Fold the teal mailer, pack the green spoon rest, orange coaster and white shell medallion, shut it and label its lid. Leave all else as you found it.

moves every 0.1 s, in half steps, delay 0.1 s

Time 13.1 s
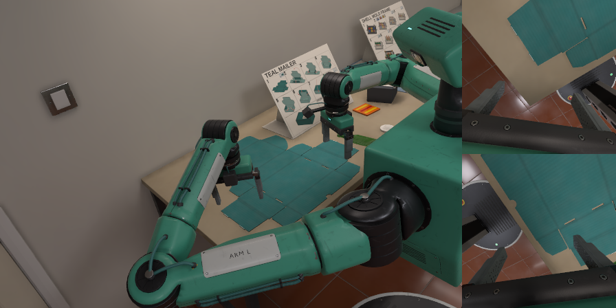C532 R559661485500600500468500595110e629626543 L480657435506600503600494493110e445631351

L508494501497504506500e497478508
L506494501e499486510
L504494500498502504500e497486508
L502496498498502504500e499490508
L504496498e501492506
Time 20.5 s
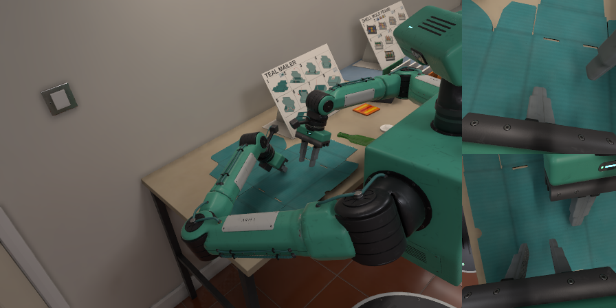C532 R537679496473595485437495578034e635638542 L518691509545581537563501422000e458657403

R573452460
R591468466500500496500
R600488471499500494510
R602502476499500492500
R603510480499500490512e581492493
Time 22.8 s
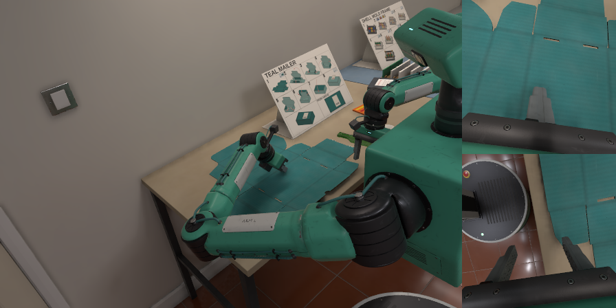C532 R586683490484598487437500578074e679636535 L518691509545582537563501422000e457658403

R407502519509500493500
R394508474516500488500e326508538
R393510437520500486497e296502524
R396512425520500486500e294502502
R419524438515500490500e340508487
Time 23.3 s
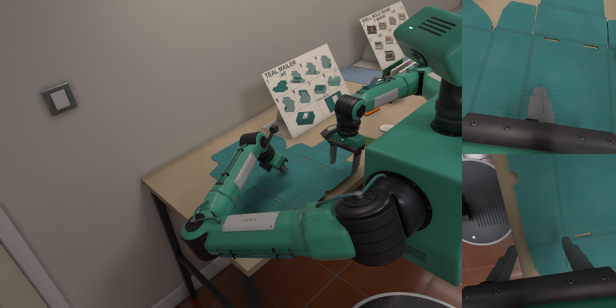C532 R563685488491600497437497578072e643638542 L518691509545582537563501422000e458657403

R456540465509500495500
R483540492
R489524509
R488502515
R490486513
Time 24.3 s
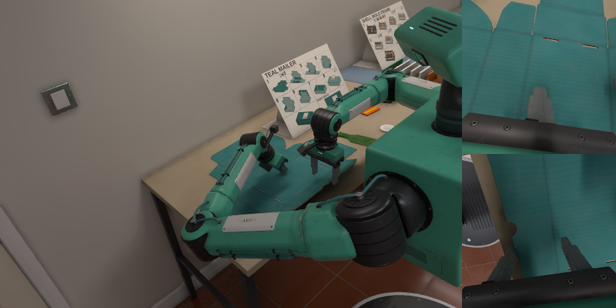C532 R547684484496600502436496577071e622637541 L518691509544581537563502422000e458657403

R472468537488500521500
R471476539488500521489
R471484539488498521500
R472496537488498519488
R474506535488500517500
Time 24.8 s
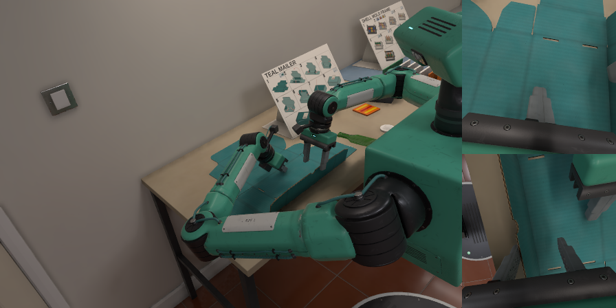C532 R541678492481598490436495577060e631638542 L518691509545581537563501422000e458657403

R474518533492500513487
R474528533
R476532529
R483536524
R488530515
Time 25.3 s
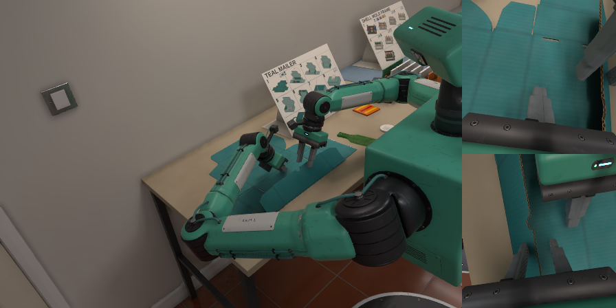C532 R534683500473595484437495577036e635643541 L518691509544581537563501422000e457657403

R493526511
R500510504e502498500
R511486489e506486503
R523464475504500500500
R530452465506500497500
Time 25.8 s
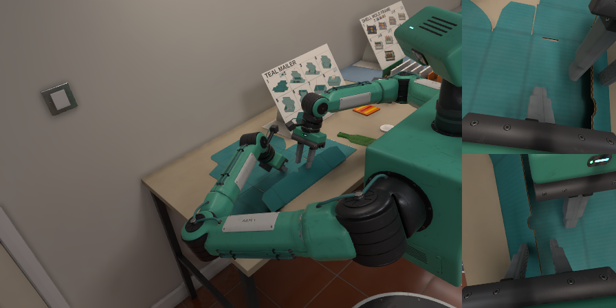C532 R534683500473595484437496577035e635642541 L518691509545581537563501422000e458657403

R545448461507500495510
R565448459
R585458464
R598478469500500496500
R604494474499500492510
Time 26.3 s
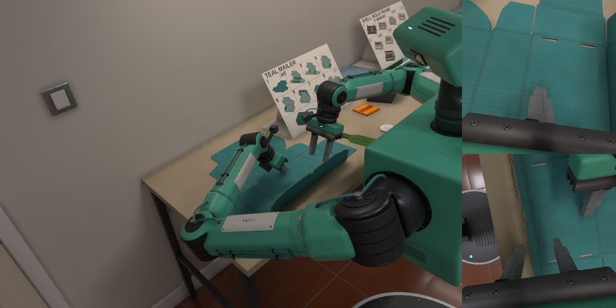C532 R548670491476596487437494577045e640636543 L518691509545581537563501422000e457657403

R603504476499500490500e577490495
R603514484499500490512
R599528497499500492500
R587546514499500494507
R573562533
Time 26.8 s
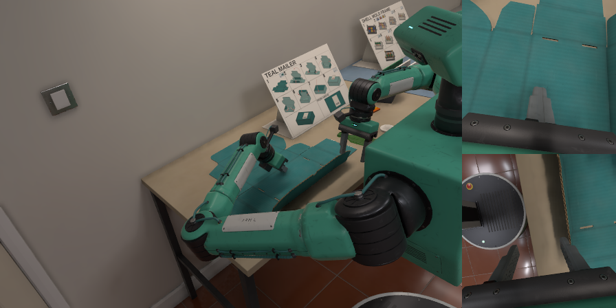C532 R575673486482598487437499577067e663634540 L518691509545581537563501422000e458657403

R549554532
R524528517
hold
hold
hold
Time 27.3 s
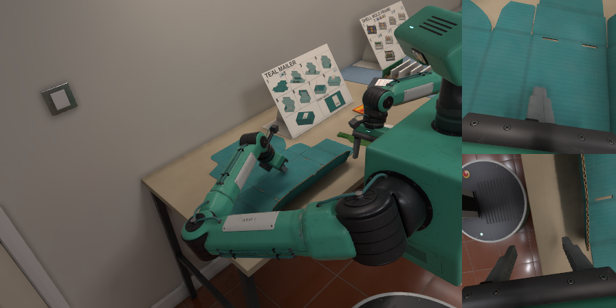C532 R586683492483598487437500577074e680637535 L518691509545582537563501422000e458657403

R483498522
R467498544
R456498549
R447498540
R439500525e439504519
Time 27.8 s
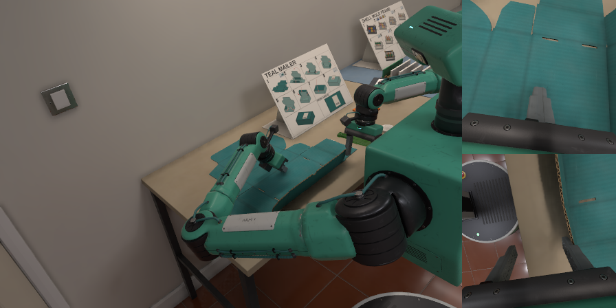C532 R580683499484598486437500577074e676638536 L518691509545582537563501422000e458657403

R434500512e431502520
R432498498
R431500488
R436500480
R446500476
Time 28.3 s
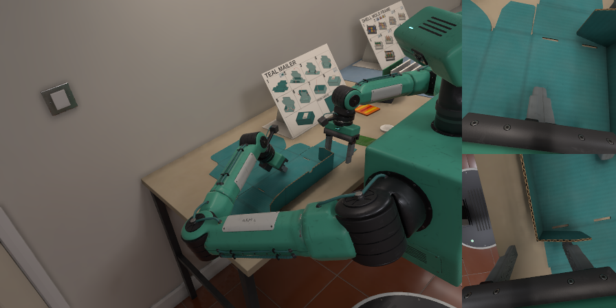C532 R562683502484598487437500578074e658639541 L518691509545582537563501422000e458657403

R468498482
R489498493500500502460 L505510495
R500500498500500502460 L501470488496500504500
R502500498500500500460 L499426476493500507510
R502498498500500500490 L488408446486500516508
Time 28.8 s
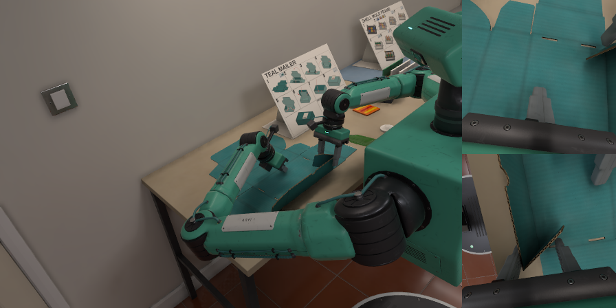C532 R555683499483598487437500578041e649641542 L518689508544582536563500422000e457656404

R502498498500500500490 L479426417479500528530
R502498498500500500470 L473442400474500531500e476420481
L472450394474500531540
R500500498 L479462389479500526530
L487478384484500516525
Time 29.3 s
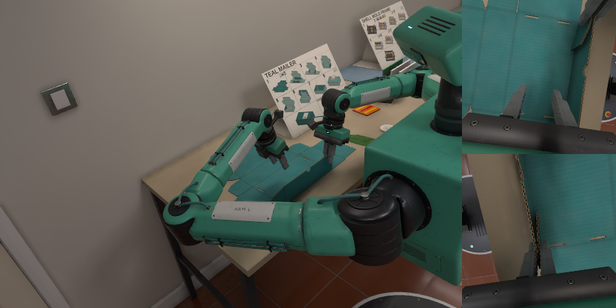C532 R555683499483598487437500578005e649640542 L513670487524595520563501422050e451637399

L494492380491500509500
L500502379
L504508380
L504514384
L504536400e495510409
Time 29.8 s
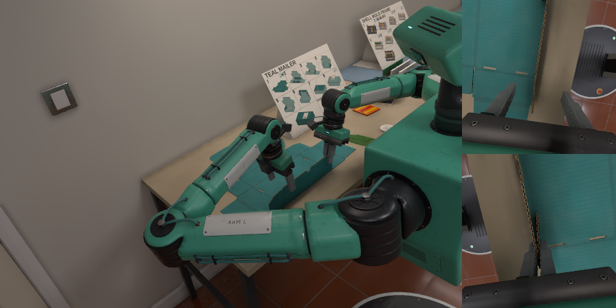C532 R555683499483598487437500578005e649640542 L511668456515598514563501423075e445634378

L501558424e499520419
L486562468e502524448
L471550509
L467528538
L471508555
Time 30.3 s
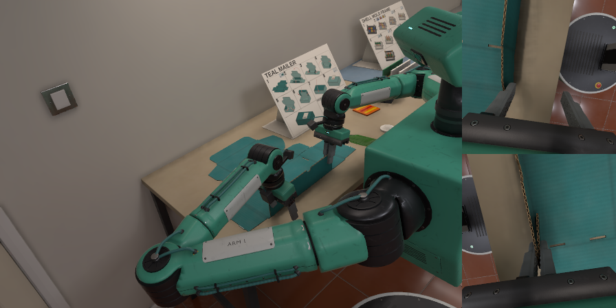C532 R555683499483598487437500578005e649640542 L508681442516598514563501422075e445638361

L487500563
L501500563
L508498539
L505498513
hold
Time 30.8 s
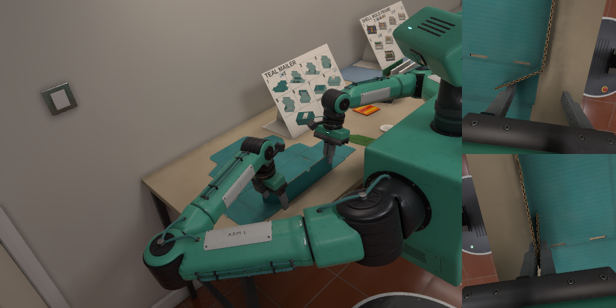C532 R555683499483598487437500578005e649640542 L505682456516598513563500422075e445640373

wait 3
R502500498
hold
hold
L515498526
L528498550
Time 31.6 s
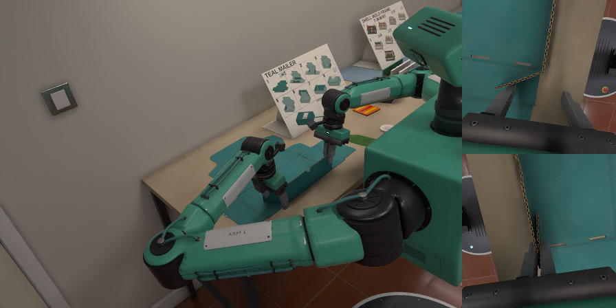C532 R555683499483598487437500578005e649640542 L505682456516598513563500422075e445640373

L543500547
R502500498 L549500530
L535498512
L514498502500500500460
L502498498500502500460
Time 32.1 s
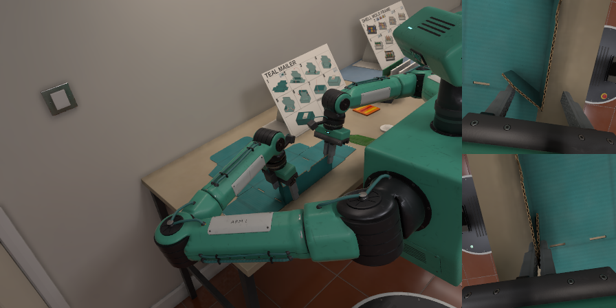C532 R555683499483598487437500578005e649640542 L514682466515598513563500423075e448642387

L502498498500502500460
L502500498500500500460
L500500498500500500472
hold
hold
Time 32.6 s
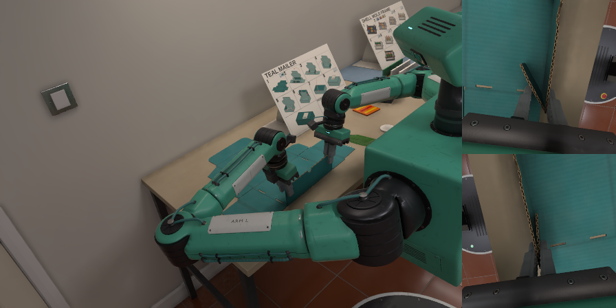C532 R555683499483598487437500578005e649640542 L514682466516598513563500422013e448642388

hold
hold
L502498498500500500497
hold
hold
R500500496 L500500498500502500507
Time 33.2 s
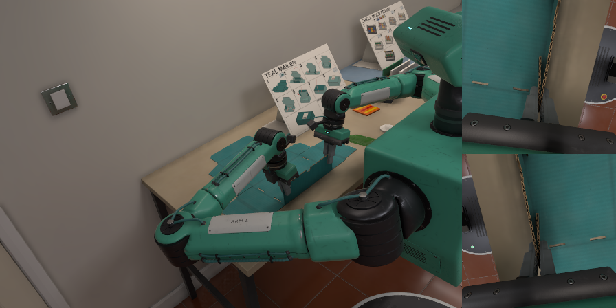C532 R555683499483598487438500578005e649640542 L514682466515598513564501423005e448642388

R493500491 L493498491
R482500484 L484498484
R476500479 L476498479
R478500479 L478498481e492492469
R487500486 L487498488
